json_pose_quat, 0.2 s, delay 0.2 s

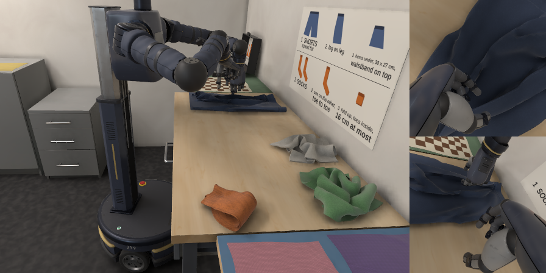R 402 -29 305, -8 4 -100, 51 86 0, 30, tips 15 15 125, 15 78 125, 6 43 74, -10 40 66, -21 39 59. L 451 221 213, 4 58 -82, 6 81 58, 18, tips 15 -24 125, 16 -70 126, 6 -43 74, -10 -40 66, -22 -39 59. Base. Camera 437 -1189 624, -8 89 -45, 99 11 4
{"right": {"position": [0.402, -0.029, 0.305], "rotation": [0.042, -0.267, -0.963, -0.011], "gripper": 0.030, "thumb": [0.015, 0.015, 0.125], "index": [0.015, 0.078, 0.125], "middle": [0.006, 0.043, 0.074], "ring": [-0.010, 0.040, 0.066], "little": [-0.021, 0.039, 0.059]}, "left": {"position": [0.451, 0.221, 0.213], "rotation": [0.011, 0.033, 0.952, 0.303], "gripper": 0.018, "thumb": [0.015, -0.024, 0.125], "index": [0.016, -0.070, 0.126], "middle": [0.006, -0.043, 0.074], "ring": [-0.010, -0.040, 0.066], "little": [-0.022, -0.039, 0.059]}, "base": [0.000, 0.000, 0.000]}

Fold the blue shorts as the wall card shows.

{"right": {"thumb": [0.015, 0.015, 0.124], "ring": [-0.010, 0.040, 0.065]}, "left": {"position": [0.451, 0.226, 0.208], "thumb": [0.015, -0.023, 0.124], "index": [0.015, -0.070, 0.126], "little": [-0.021, -0.039, 0.060]}}
